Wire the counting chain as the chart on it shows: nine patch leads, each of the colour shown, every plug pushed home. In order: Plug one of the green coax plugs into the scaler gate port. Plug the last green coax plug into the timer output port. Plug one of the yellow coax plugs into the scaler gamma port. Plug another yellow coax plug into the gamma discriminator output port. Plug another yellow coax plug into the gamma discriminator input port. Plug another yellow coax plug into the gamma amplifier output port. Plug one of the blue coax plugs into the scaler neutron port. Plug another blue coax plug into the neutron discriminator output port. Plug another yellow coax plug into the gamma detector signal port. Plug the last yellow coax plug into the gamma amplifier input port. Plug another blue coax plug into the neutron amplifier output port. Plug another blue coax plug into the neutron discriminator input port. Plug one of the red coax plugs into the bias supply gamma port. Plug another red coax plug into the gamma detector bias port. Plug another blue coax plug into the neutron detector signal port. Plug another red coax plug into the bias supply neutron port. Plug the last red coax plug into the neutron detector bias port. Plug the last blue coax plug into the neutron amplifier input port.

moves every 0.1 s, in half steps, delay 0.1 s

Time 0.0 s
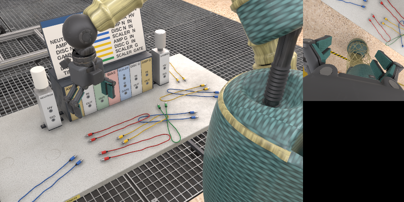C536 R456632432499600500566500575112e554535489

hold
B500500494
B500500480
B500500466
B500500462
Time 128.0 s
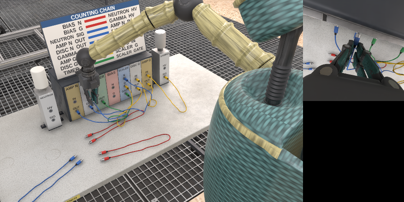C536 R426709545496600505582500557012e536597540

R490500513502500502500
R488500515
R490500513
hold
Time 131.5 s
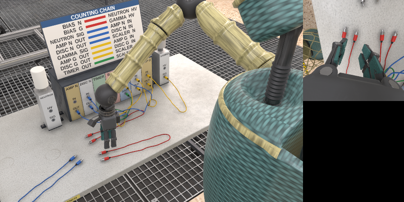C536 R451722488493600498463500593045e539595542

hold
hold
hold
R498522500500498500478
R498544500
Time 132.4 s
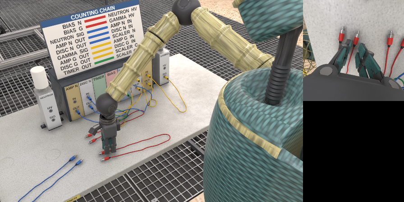C536 R451734488493600497462500592023e535601541

hold
R500506498500500500490
R500506498500500500490
R500504498500500500490
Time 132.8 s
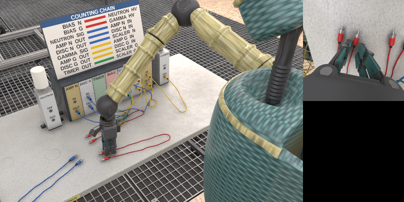C536 R451735488493600497462500592019e534603541

R500504500500500500493
hold
hold
hold
hold
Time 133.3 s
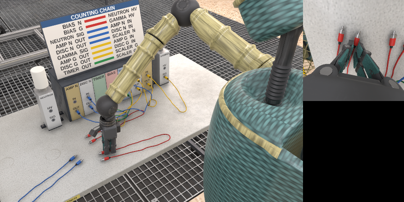C536 R451735488493600497462500592012e533603541

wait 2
R500488500
R501470504500502500500
R507438525500514500500e537462513
R513414550500530500500e558444520
R523414582500548500500e573438526
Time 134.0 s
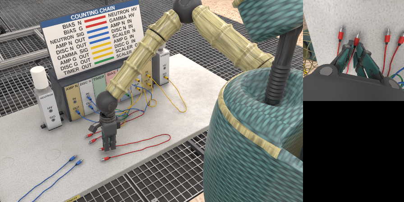C536 R451728491493600498466499594012e537598542

R528428605500562500500e577444527
R528446619500572500500e573454524
R528462623500576498500e562464518
R526478625500576498500e550474515
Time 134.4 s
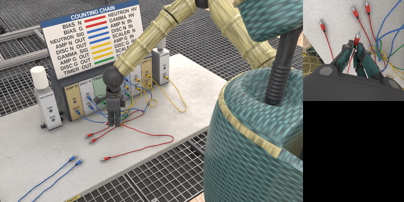C536 R457712512492600501510500599012e554586547

R521492626500574498500e541484514
R516510621500568500500e524500513
R509526614500560500500e510514513
R499542595502548498500e492526513
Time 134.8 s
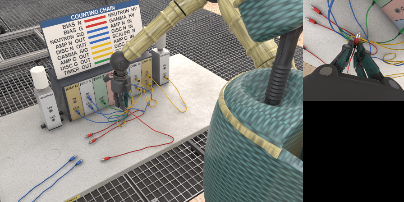C536 R463710539494600504562501579012e563583551

R490550573502534498500
R485546550502520500500
R486536532502510502500
R488520516
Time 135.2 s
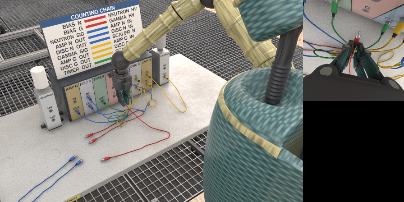C536 R462720557496600505581500559012e561590554

R493508507
R498502502
hold
R500500500
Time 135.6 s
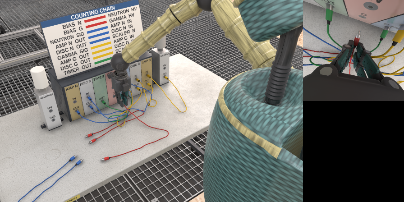C536 R461723559495600506582500557012e559592554

hold
hold
hold
R486498512
R472498525
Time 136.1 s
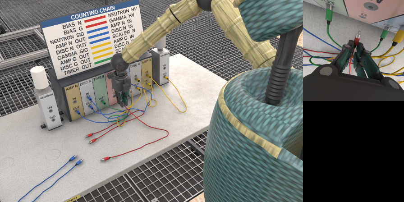C536 R460723560495600506582500558012e559592554

R474500525e489524505
R486500516
R493498509
R493496509
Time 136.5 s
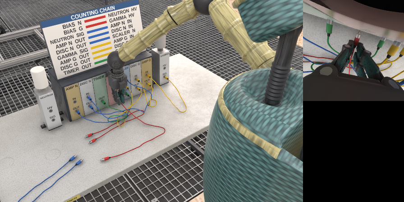C536 R456723565496600506582500558012e557596555

R490500511
R490498511
R490498513
R488498515
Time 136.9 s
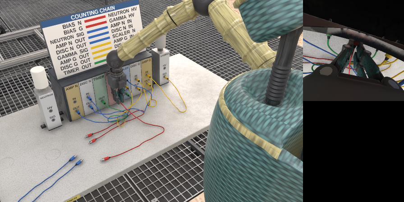C536 R455723566496600505582500557012e556598555

hold
hold
R496498503
R498498500
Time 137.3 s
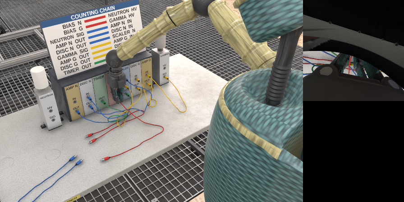C536 R454723567496600505582500557012e556598555

hold
hold
R500500500500500500500
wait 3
R500500500500500500510
R500500500500500500509
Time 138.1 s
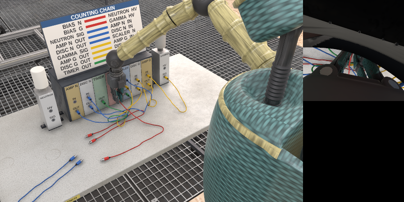C536 R454723567496600506582500557012e556598555

hold
hold
R501494496500500500506
R506484489
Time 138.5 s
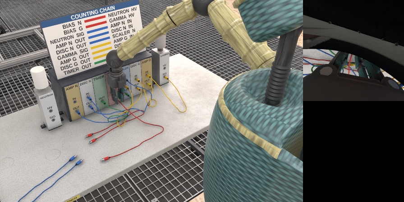C536 R454723567496600505582500557021e556598555

R510470469502494500500
R515456435502480500500
R517452403500464500518e518454486
R512460381500448500500e514464488
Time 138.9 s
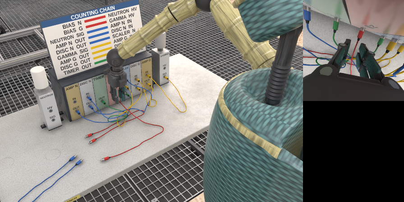C536 R456717559495600506578500563027e558591552

R508476368500436498500e500476486
R504490365500430498500e488490486
R500498367498426500500e482500487
R500506369498424500500e473510488
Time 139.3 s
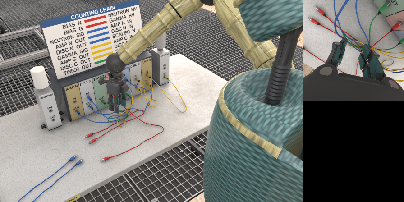C536 R458711531493600504542499591045e558585549

R500512369500426500500e463516487
R497518370500430500500e454520482
R495524374498438500500e449524477
R495528386498450500500e447524473
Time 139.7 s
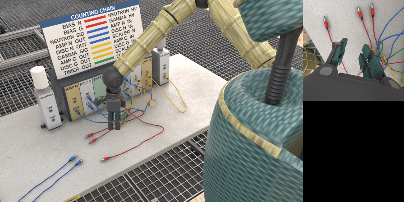C536 R457713503492600501488498599045e550587545

R496528409498464500500e451522473
R499528433498478500500e461520479
R500526458498490500500e470516484
R499520480e483512492
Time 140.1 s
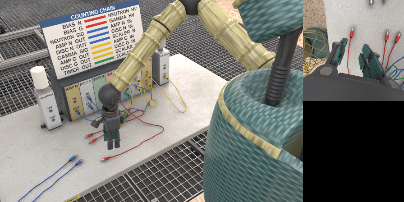C536 R456719482493600498459499591045e539591539

R499512494e492508499
R500504500500500500500e498504502
hold
hold
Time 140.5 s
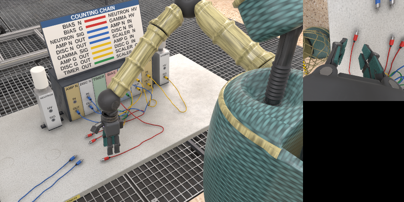C536 R455722480493600497458500591045e537593538

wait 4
R502500500
hold
hold
hold
R498522498500500500478
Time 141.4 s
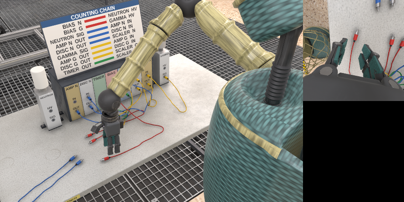C536 R456722480493600497458500591045e537593539

R498544498
R498554500500502500500e478530495
R498548500e480530497
R500536500e486522498
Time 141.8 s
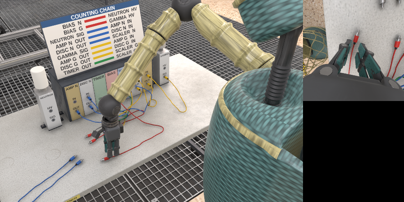C536 R455730479493600497459500591023e533597538

R500520500e492512499
R500508498
R500506498
R500506498500500500490
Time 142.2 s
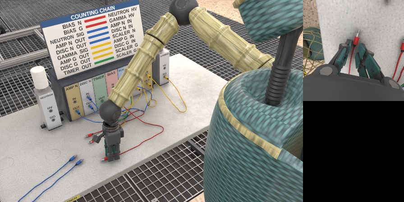C536 R455735480493600497459500591023e531600538

R500506498500500500490
R500506500500500502490
R498504502500500502493
hold
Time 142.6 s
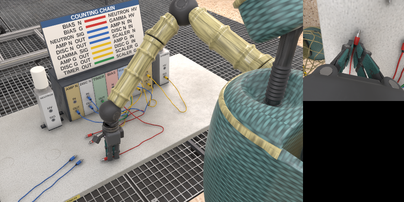C536 R455735479493600497459500591013e531600537

hold
hold
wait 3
R500490500
R505472505
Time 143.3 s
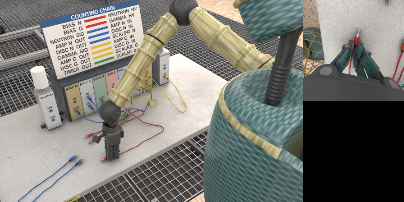C536 R455735480493600497459500591012e531600537

R525448528500506500500e545462522
R547434557500514500500e576450538
R569440586500524500500e598448552
R583454604500530498500e610454555
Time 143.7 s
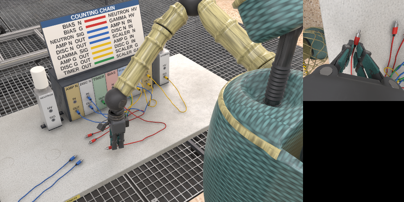C536 R462724488492600498466499594012e541592541

R586464612498536498500e616460552
R585472614500540498500e617466546
R587476617500542498500e616470540
R585478616500544498500e615474534
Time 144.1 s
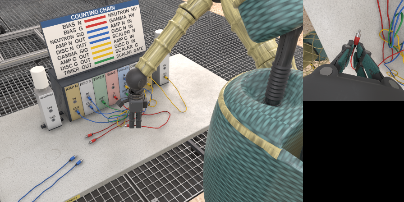C536 R482716512492600500493500600012e566583552

R583480618500546498500e613480527
R583482618500548498500e612486523
R581484620500548498500e608492521
R578486622502548498500e603496516
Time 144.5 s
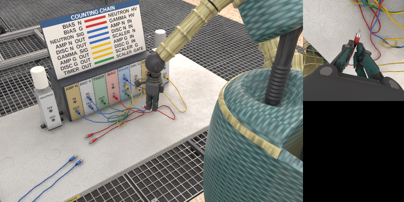C536 R501712538492600501528501596012e593579559

R576488625502548498500e597502511
R574488627500546498500e592506508
R570490626500544498500e584512509
R565492630502540498500e574516508
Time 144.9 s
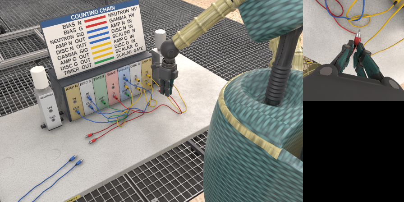C536 R518709565493600503559501580012e616580562

R555494629502536498500e557518508
R544496621500530498500e539520509
R528500609500524498500e517520510
R512502592502518498500e501520510
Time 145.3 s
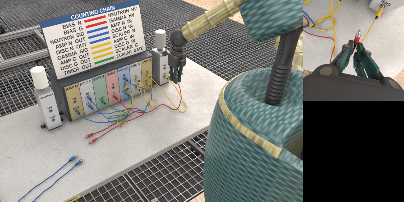C536 R530708591495600504578501563012e630584564

R497502570502510498500
R488502547
R486502526502502500500
R490500513
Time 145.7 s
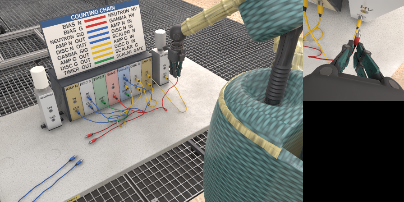C536 R529709605496600505582500558012e628588566

hold
hold
R500500500
hold
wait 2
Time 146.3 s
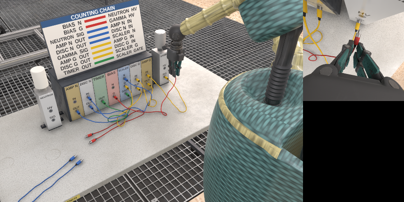C536 R529709606496600505582500557012e627589566

R484500512
R470500524
R475500523e477512507
R486500516e491510505
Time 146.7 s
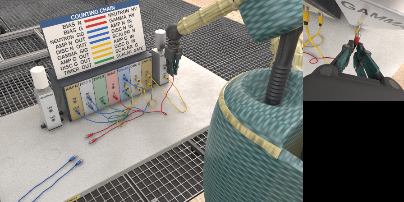C536 R525710610496600505582500558012e623590567

R492498511e494506503
R493496509e494504501
R490496511
R490496513
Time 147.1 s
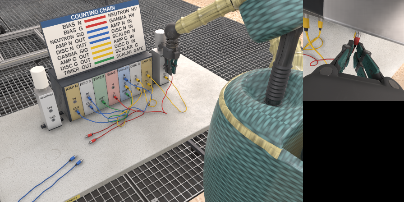C536 R524710612496600505582500557012e621591568

R488496515
R488498515
hold
R493498509
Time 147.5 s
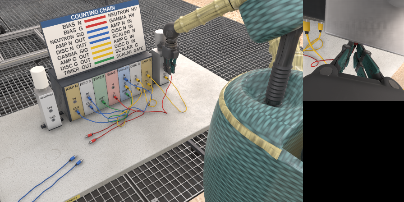C536 R523709613497600504582500557012e620592568

R495498505
R497498504
R498498502
hold
hold
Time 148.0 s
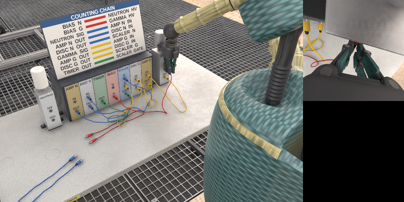C536 R523709613496600505582500557012e620592568

R498500500500500500500
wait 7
R500500500500500500510
hold
hold
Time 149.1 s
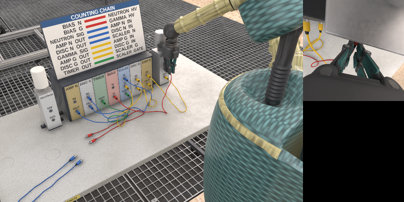C536 R523709613496600504582500557014e620592568

hold
R501496496500500500505
R504488488502500500500
R503480474
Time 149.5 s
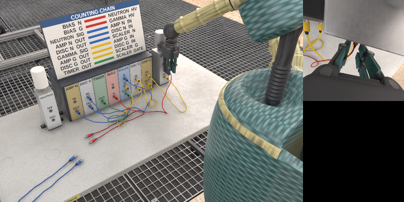C536 R523709613496600504582501557027e620592568

R492470440502504500500
R474464408502510500518e491452475
R453470387500518500500e464448471
R436482378498522500500e436450469
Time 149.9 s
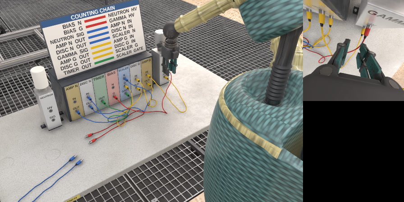C536 R520704601496600506584500554039e620584564

R426492379500524498500e414452466
R419498382500528500500e402458463
R417500384498530500500e395462458
R415504386498532500500e390468451
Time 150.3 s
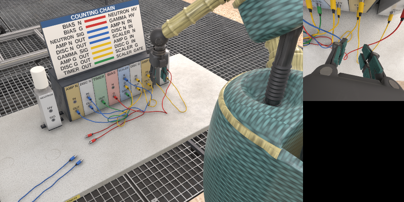C536 R504701575497600507593500537045e602573557

R410506387500532500500e386474446
R410510389500534502500e385480442
R410512391500534502500e386484436
R408512391498534502500e386492432
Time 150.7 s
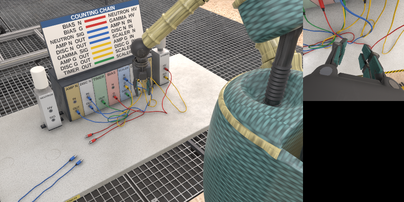C536 R485703551499600508599500513045e576567545

R408514393498536500500e391500429
R407516395500536500500e393506425
R407516395500534502500e398512422
R407518395500534502500e402518420
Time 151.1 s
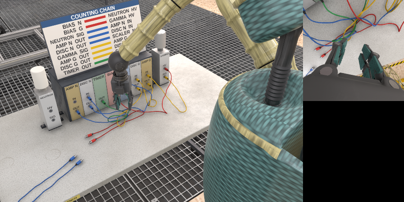C536 R464706528501600508599500486045e551566529

R405520396500534502500e406524419
R405520398500532502500e410532419
R405522398500530500500e414538420
R404524400500528500500e418546420
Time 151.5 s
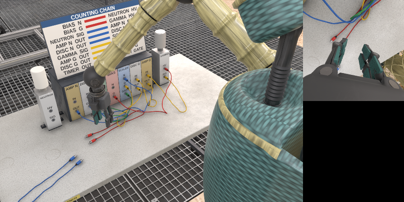C536 R442710505503600507592500461045e529572511

R404524402500524502500e425552427
R408526407500522502500e436566453
R418526418500518502500e446570468
R432526434500512502500e457570486
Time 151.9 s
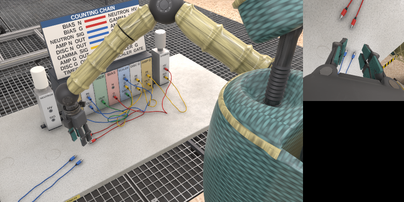C536 R421716484505600506582500443045e512584496

R450524451500508502500e469564504
R466522467e478554511
R482516485e490536515
R492510497e498520514
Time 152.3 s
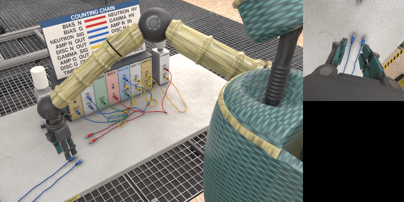C536 R409721472505600506578500438045e504598495

Re501508510
hold
hold
hold
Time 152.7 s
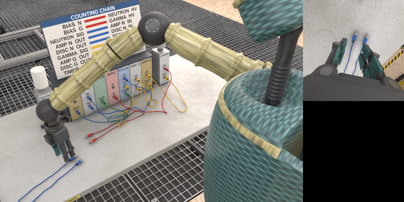C536 R408722472504600506578500438045e503601497

hold
R498522502500498500478
R498542502500496500500
R498552500e488534500
R498548502e490532501
